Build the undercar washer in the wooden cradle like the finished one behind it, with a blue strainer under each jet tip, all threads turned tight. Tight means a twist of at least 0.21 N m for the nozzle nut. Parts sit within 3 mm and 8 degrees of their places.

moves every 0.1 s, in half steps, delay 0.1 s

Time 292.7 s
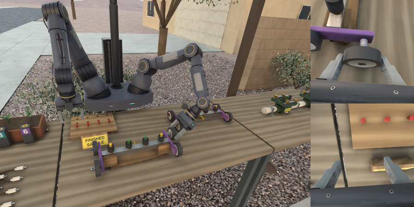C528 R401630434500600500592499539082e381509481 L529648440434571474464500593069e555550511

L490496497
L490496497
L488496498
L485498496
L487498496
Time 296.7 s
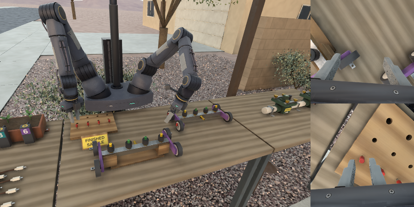C528 R395644454500600500548500588026e378510479 L522625447465593513536500593082e536530508

L486484516492530485500
L484486516490530485500
L484488516490532487500
L484488516490532487500
L484490516490530487500
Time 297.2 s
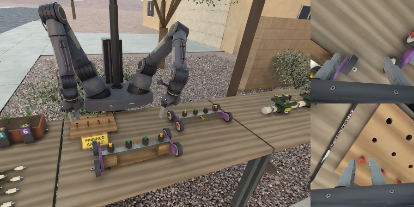C528 R394644454500600500548500588026e378510479 L518622451482598513561501579082e531523511

L482494517488530488500
L482496515488530490500
L482502515488530490500e499496508
L484506512486528490500
L487510510489522494500
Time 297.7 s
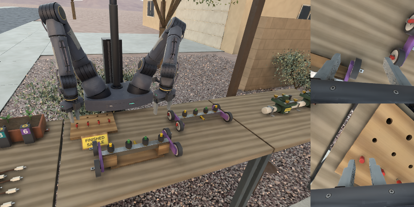C528 R394644454500600500548500588026e378510479 L514622455496600505582500558082e528518517

L491508507493514497500
L495504505498508498500
hold
hold
hold
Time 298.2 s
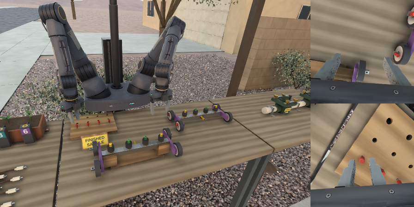C528 R394644454500600500548500588026e378510479 L511624456500600500588500547082e527517518

hold
L502496502
L504498501
hold
hold
L500496502
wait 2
R500502500
R500510500
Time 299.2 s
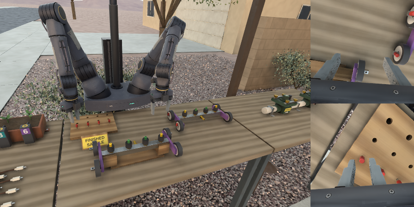C528 R394644454500600500548500588026e378510479 L512624456500600500588500547082e527518518

R498518500
R500524500
R500524500
R500518500
R498510502
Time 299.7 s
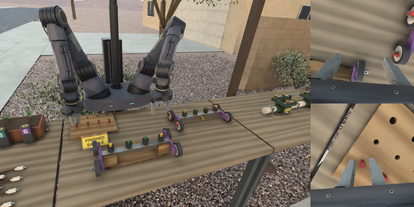C528 R395650453500600500548500588026e383514470 L512624456500600500588500547082e527518518

R498504502
R500500500
hold
hold
R498496502500500500493
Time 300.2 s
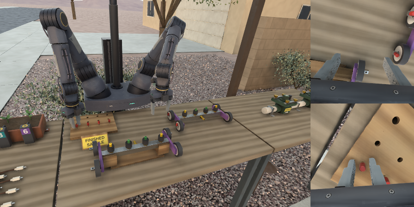C528 R395653453500600500548500588026e385515467 L512624456500600500588500547082e527517518

hold
hold
R500494500
R500494500500500500493
hold
R500496500500500500495
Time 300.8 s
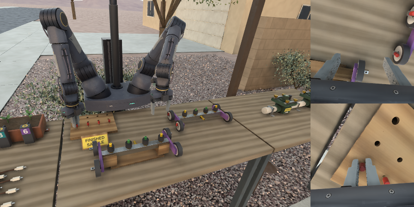C528 R395653453500600500548500588013e385515467 L512624456500600500588500547082e527518518

hold
hold
R500488500
R500478500500500498496
R503464495500498498504
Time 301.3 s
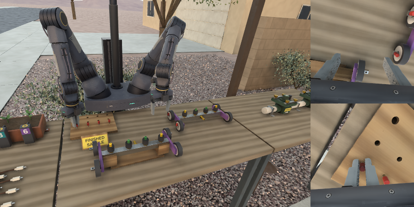C528 R395651453500600500548500588011e384515468 L512624456500600500588500547082e527518518

R508452485500494500500
R521448465500488500500
R532452445500480500500
R543458431500476500500
R547466422500474500500
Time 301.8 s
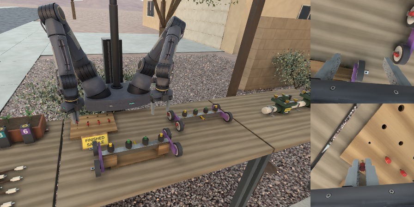C528 R400640444500600500537500593011e378511477 L512624456500600500588500547082e527518518

R551474416500472500500
R551478416498472500500
R551482416498474500500
R553484416500474498500
R551486418500474498500
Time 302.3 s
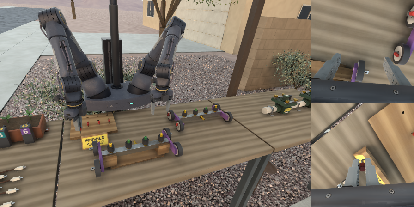C528 R414634421500600500512500599011e383516467 L512624456500600500588500547082e527517518

R551488416498472500500
R553490416498472500500
R553490416498474500500
R552494414498474500500
R551496418498474498500
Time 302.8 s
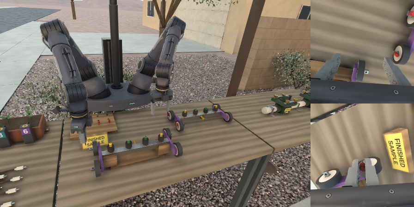C528 R429632397500600500486500599011e391526452 L512624456500600500588500547082e527517519

R547498422500474498500
R544502425498476500500
R538508438498482500500
R530508453498488500500
R518508471498492500500
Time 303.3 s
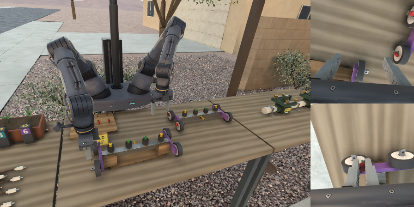C528 R441634377500600501466499594011e402542440 L512624456500600500588500547082e527517519

R510504484
R503500493
hold
hold
hold
R498500502
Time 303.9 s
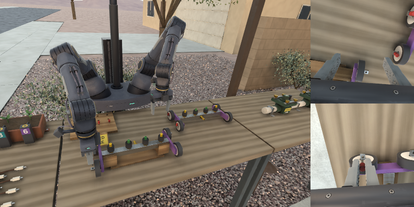C528 R443635374500600500463500593011e405547437 L512624456500600500588500547082e527517519

R498504502
R498506502
R498508500
R498508502
R498508502
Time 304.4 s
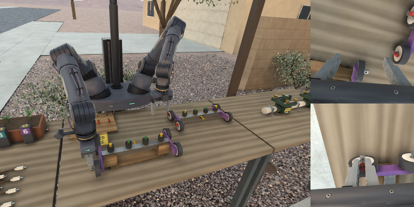C528 R442638374500600500464500593011e405548437 L512624456500600500588500547082e527517519

R498506502
R498508502
R498508502
R498508502
R500508502
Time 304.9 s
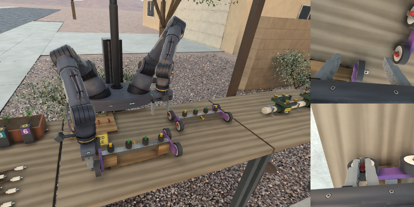C528 R442641374500600500463500593011e405549436 L512624456500600500588500547082e527517519

R500508502
R498508502
R498508502
R500506502
R500502500
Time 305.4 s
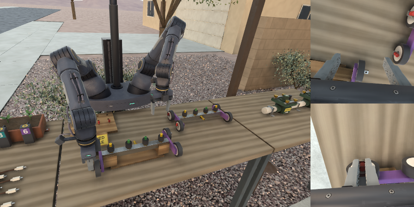C528 R442644374500600500463500593011e405550435 L512624456500600500588500547082e527517519

hold
hold
hold
R498498502500500498511
hold
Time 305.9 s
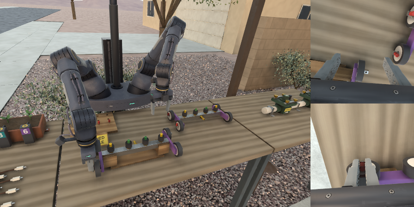C528 R442644374500600500463500593011e405551435 L512624456500600500588500547082e527517519

R498498502500500500500
hold
R500494502
R499486504
R497476507500500500504
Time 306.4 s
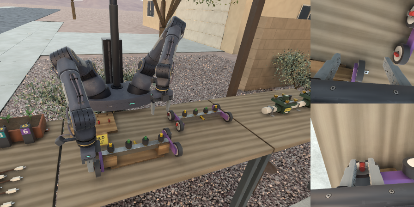C528 R442644374500600500463500593022e405551435 L512624456500600500588500547082e527517519

R491462522
R486452542
R475452564
R468462583
R461474594
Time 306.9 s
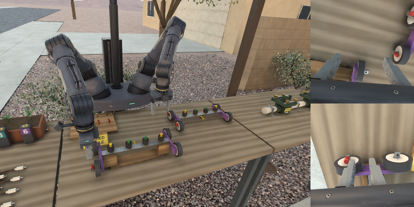C528 R438634384500600500464500593026e400539441 L512624456500600500588500547082e527517519

R460482599
R460488601
R462492598
R460496601
R460498603
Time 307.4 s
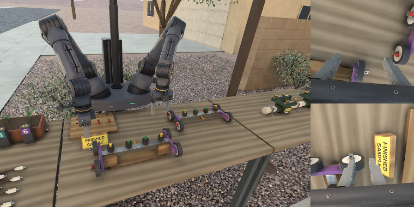C528 R427631411500600499464501593026e388522457 L512624456500600500588500547082e527517519

R460502601
R460504601
R460510599
R460514599
R463520594
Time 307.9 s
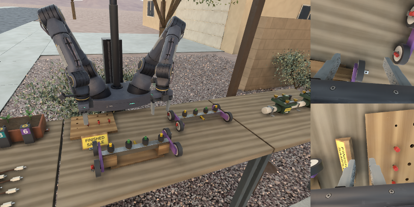C528 R416634438500600500463500593026e380513472 L512624456500600500588500547082e527517518

R466524584
R475530564
R481532549
R488526532
R492516517
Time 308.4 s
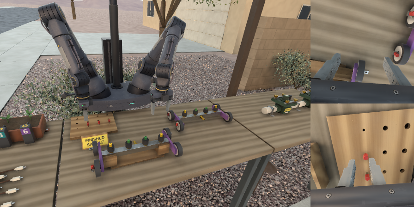C528 R409642457500600500463500593026e379511477 L512624456500600500588500547082e527518518

R497504507
hold
hold
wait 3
R497494496
hold
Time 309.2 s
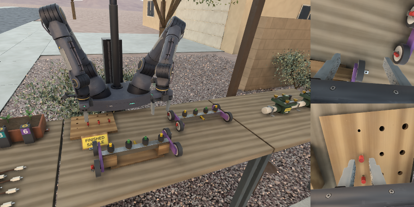C528 R409644458500600500463500593026e380512475 L512624456500600500588500547082e527518518

hold
hold
R498500500
R500506500
R500516498
R500522498
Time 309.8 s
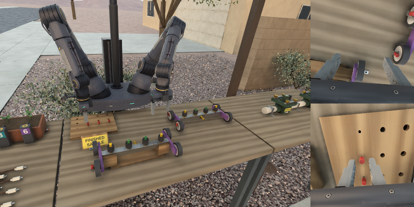C528 R408645458500600500463500593026e381513473 L512624456500600500588500547082e527518518

R500522498
R500516500
R500510500
R498502500
R498496498
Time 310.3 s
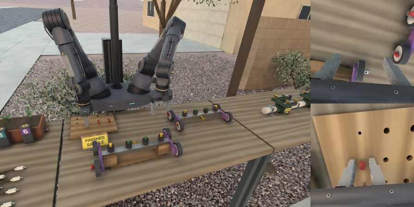C528 R409652458500600500463500593026e388516466 L512624456500600500588500547082e527517518

hold
R500494498500500500493
hold
hold
hold
R500494500500500500493
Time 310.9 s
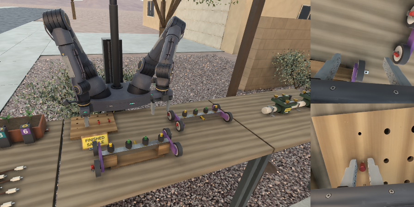C528 R408653457500600500463500593019e389516465 L512624456500600500588500547082e527517518

hold
R500492500500500500495
R500492498
hold
R500486498500500500496
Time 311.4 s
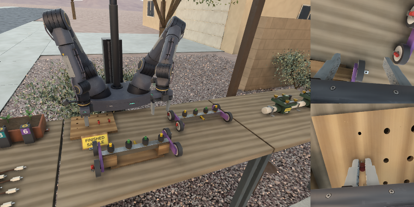C528 R409652458500600500463500593011e389516465 L512624456500600500588500547082e527517518

R500476500
R500458498500500500504
R501442492
R507428479
R513422466
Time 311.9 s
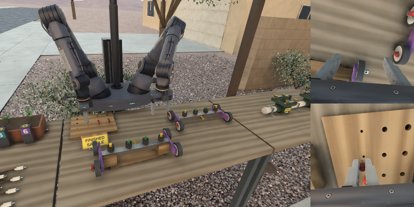C528 R409643456500600500463500593011e381513473 L512624456500600500588500547082e527517518

R521424449
R527434432
R531448421
R536460412
R538474410498500500500
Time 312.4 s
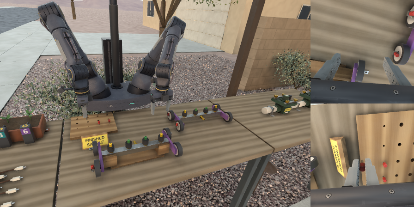C528 R416626439500600501463499593011e376510480 L512624456500600500588500547082e527518518

R537486408
R537496408
R537506408
R534518416
R530528427e545546433
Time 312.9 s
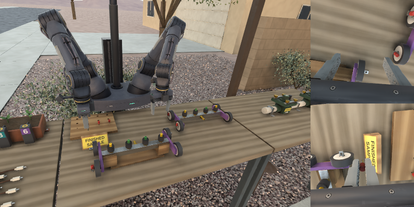C528 R427625413500600501463499593011e384517464 L512624456500600500588500547082e527517518

R521534447
R515534464
R507526481
R503516492
R500508498
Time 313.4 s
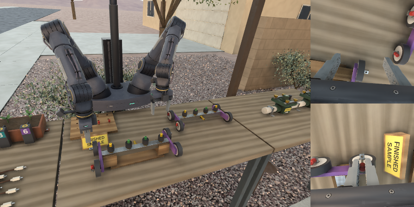C528 R431634402500600500463500593011e392526452 L512624456500600500588500547082e527517519

hold
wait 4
R501496504
hold
hold
hold
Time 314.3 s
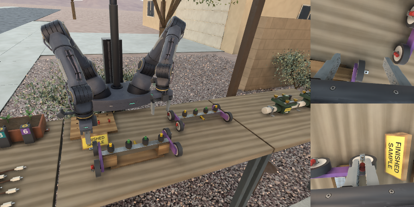C528 R431635402500600500463500593011e392527451 L512624456500600500588500547082e527517519

R500500502
R500504502
R498508502
R498508502
R498508502
R500508502
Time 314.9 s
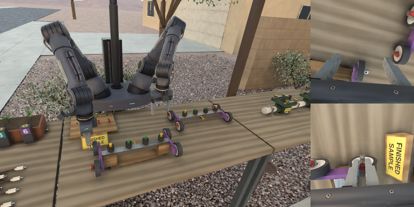C528 R431637402500600500463500593011e393528450 L512624456500600500588500547082e527517519

R500508502
R500508502
R498508502
R498508502
R500508502
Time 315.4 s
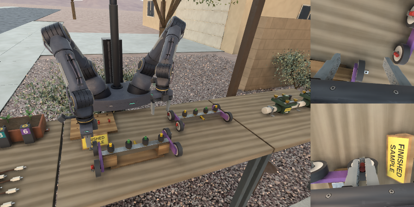C528 R431640402500600500463500593011e393529449 L512624456500600500588500547082e527517519

R500508502
R500508502
R500508502
R500506502
R498502502
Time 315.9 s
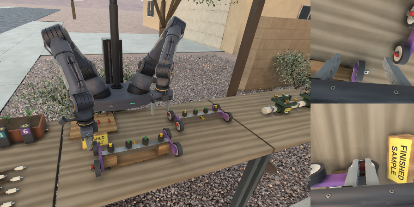C528 R431643402500600500463500593011e394530448 L512624456500600500588500547082e527517519

R498500502
hold
hold
R500496502500500500511 L484498504500504500500
L468502505500510500460
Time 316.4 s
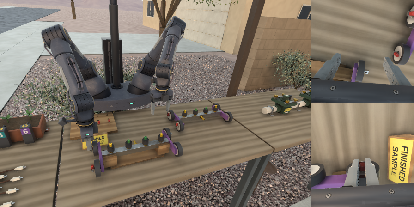C528 R431644402500600500463500593011e394531448 L512624456500600500588500547082e527517519

R498488502 L449506507500518500460
R496474503500502500500 L432508508500526500460
R490452503500506500500 L423508509498532500460
R482434505500510500500 L423508509498536500467
R467424507500514500500 L421510509500536500500
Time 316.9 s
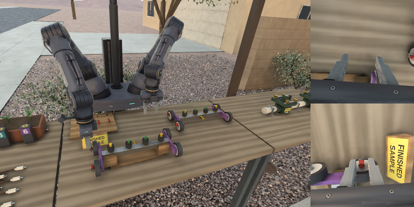C528 R430639402500600500465500594022e393528450 L497627458500600500596500529045e523517514

R449422511500518500500 L420510507500536500500
R432432516500520500500 L423510509500534500500
R420440518500522500500 L423508509500536502500
R412450519502522500500 L423508509500536502500
R408458519502522500500 L421510509500536500500
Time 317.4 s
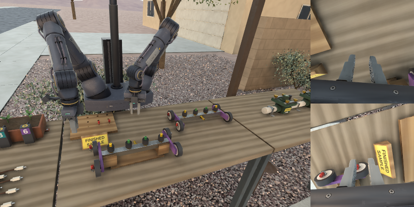C528 R415620405500600499482501598022e382518464 L475630460500600500600500494026e516520505

R408466519500522500500 L423510509500534500500
R406472520500522500500 L423510509500534500500e460528449
R406480520500520502500 L423512509500536500500
R416488520500518502500 L424512509498536500500
R430496516500514500500 L423512509498536502500
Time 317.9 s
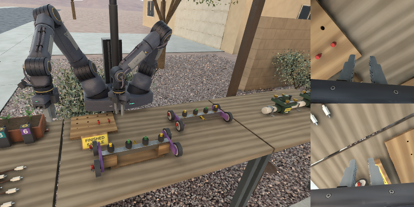C528 R389613410500600500502500600022e373513477 L454634462501600500592500461026e506524494

R445504512500510500500 L424514509500534502500
R465506509500508500500 L428516506500534500500
R483504507 L430518508500532500500
R493500505 L441522509500526500500
R499498504500500502500 L452522507498520500500
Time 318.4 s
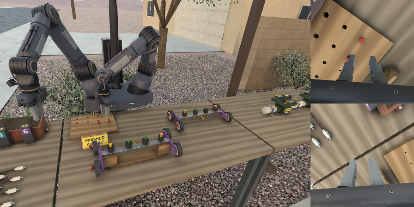C528 R376614413501600500512500599022e370512480 L433639464500600500575500433026e491531485

L468516505498514502500
R502496502 L482510505
L494504503500502500500
hold
L500496502
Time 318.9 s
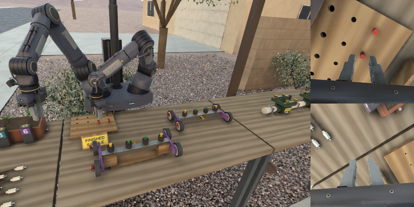C528 R376614413500600500512500599022e370512480 L425644464500600500567500425026e484535482

L500496502
hold
hold
hold
R503496504
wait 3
L502504502
L502510502
